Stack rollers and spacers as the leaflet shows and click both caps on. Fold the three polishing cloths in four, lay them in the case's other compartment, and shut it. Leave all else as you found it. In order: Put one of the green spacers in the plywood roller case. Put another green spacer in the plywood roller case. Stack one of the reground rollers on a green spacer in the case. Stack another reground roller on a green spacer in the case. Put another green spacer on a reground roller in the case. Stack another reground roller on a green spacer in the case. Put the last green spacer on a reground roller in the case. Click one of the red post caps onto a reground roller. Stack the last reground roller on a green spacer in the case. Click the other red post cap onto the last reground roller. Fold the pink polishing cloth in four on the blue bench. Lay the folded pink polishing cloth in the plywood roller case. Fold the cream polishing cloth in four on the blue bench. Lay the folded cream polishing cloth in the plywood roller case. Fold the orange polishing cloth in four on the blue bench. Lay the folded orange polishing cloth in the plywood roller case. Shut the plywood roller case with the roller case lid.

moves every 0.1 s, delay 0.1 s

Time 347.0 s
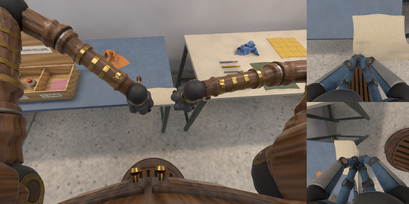C559 R537668348499594535433525430000t500489681i513502681m502509683r491499683e638578324 L483668345498593536567475569003t500509682i509499683m497487680r486499678e402543345

R500497506498500500500 L499497506498500500500
R499496510497500500500 L499496510496500500500
R499495514495500500500 L499495513495500500500
R500494518494500500500 L499494517494500500500
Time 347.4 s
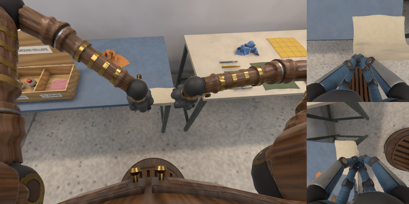C559 R537667350499595533433523430000t500489681i513502681m502509683r491499683e638577324 L482667348498595532567477570003t500509682i509499683m497487680r486499678e401540344

R500494520493500500500 L498494519493500499500
R499496520492500500500 L498496519492499499500t500484491i478501489m503516491r513501493e496492496
R498498519492500500500 L498498519492499499500
R499500518492500499500 L498500518492500499500t500482490i475501487m503519489r516501491
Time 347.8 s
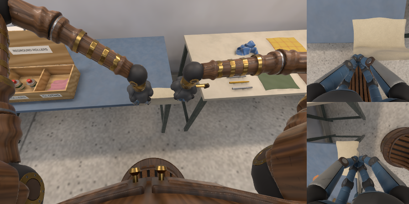C559 R537665359499598522433515428000t500489681i513502681m502509683r491499683e637572326 L482665356498598522567485573003t500509682i509499683m497487680r487499678e399536342

R498501517492500499500 L498502517492500499500t500480488i472501484m504522486r518501489
R498503516492500500500 L498503517492500499500t500485492i480501490m504515492r512501494
R498504516493500500500 L498504516492500499500
R499506515493500499500 L498506515492500499500
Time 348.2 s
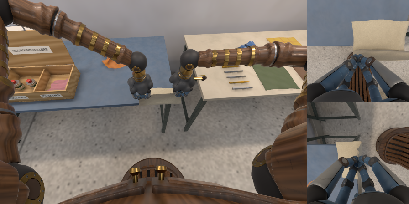C559 R537666366499600509433507426000t500489681i513502681m502509683r491499683e634571329 L482666363499600510567493574002t500509682i509499683m497487680r487498678e398538342

R499508515492500499500 L498508515493500500500
R499509514492500500500 L498509514493500500500
R499509514492500500500e485507511 L498509513492500499500
R499509514493500499500e482506513 L498510513492500499500
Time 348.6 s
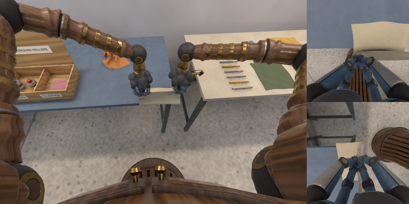C559 R536670373500600497433498426000t500489681i513502681m502509683r491499683e629574333 L482670370499600497567502574003t500509682i509499683m497487680r487498678e398544343

R498509514493500499500e481508513 L498510514493500500500
R499510513492500499500 L498510514493500499500
R499510513492500499500 L498510513492500499500
R498510514493500500500 L497511513492500500500
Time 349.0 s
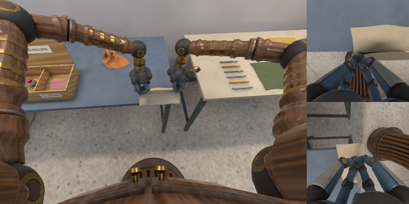C559 R536674379501599485433489427000t500489681i513502681m502509683r491499683e622576338 L482674376501599485567511573003t500509682i509499683m497487680r487498678e399554345

R499511514493500500500 L498511514493500500500
R499511513493500499500 L499511514493500500500
R499512513492500499500 L498512514492500500500
R499512514492500499500 L498513513492500499500t500483491i478501488m503517490r513502492
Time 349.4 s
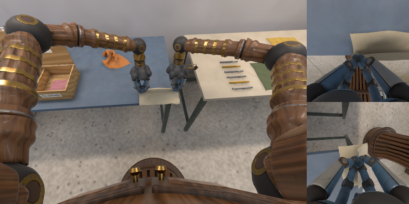C559 R536680385501596473433480429000t500489681i513502681m502509683r491499683e614582342 L481679382501596473567520572003t500509682i509499683m497487680r487498678e404564347

R499512514493500499500 L498513513493500499500t500484492i480501490m503515492r511502494
R499513513493500499500e469512512 L498513513493500500500t500482491i477501488m504518490r514502492
R499513513493500499500e467511512 L498513513493500500500t500484491i479501489m504516491r512502493
R499513511495500499500 L499513511495500500500t500483491i478501489r513502493
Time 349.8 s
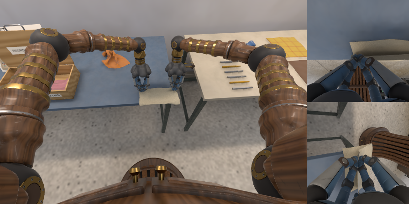C559 R535685391501592461433472432000t500489681i513502681m502509683r491499683e603587346 L481685388502592461567528569003t500509683i508499683m496487680r487498678e413574348

R499511509496500499500 L498512509496500500500
R499508507 L498508506t500481490i475501486m503519488r515502491
R499505504499500500500 L499505504499500500500t500484492i480501490m504515492r512502494
R500502501 L499503501
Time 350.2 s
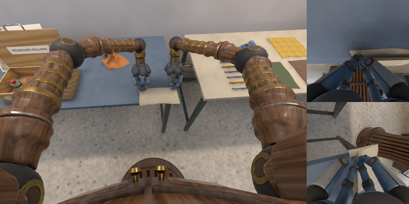C559 R535690395502589454432467434000t500489681i513502681m502509683r491499683e593591349 L480690392503589454567533566003t500509683i508499683m496487680r487498678e421582349

Lm504516491
Lr512502493
R500499499500500499500
hold
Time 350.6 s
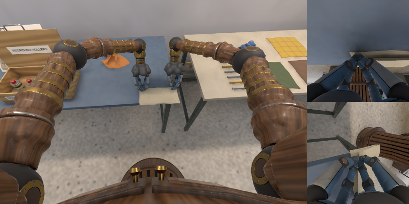C559 R535691396502588453432467434000t500489681i513502681m502509683r491499683e592592349 L480691393503588453567533566003t500509683i509498683m496486680r487498679e423583349

Lt500483491i478502489m504517491r513502493
Lt500481489i475502486m504520488r516502490
Lt500479488i472502484m504522486r518502488
Lt500477487i469501482m503525485r521502487
L499499499
Lt500477487i467501481m503526484r522502487
Lr522502486
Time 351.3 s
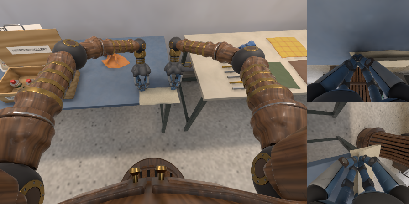C559 R535691396502588453432467434000t500489681i513502681m501509683r491499683e592592349 L480691393502589454567533566002t500509682i509498683m497487680r488498678e423583349

Rt500523485i468498479m499465478r536501478 Lt500478487i469502482m503525484r521502487
Rt500515490i477498486m499479488r522501488 L499499498t500486491i480502489m504517489r514502491
Rt500507495i488498494m498491494r507501495 L499499497t500497496i496502496m504509495r507502497
R500498499t500496498i501498497m499506496r496501496 L499498497t500506498i508502498m504498499r497502501
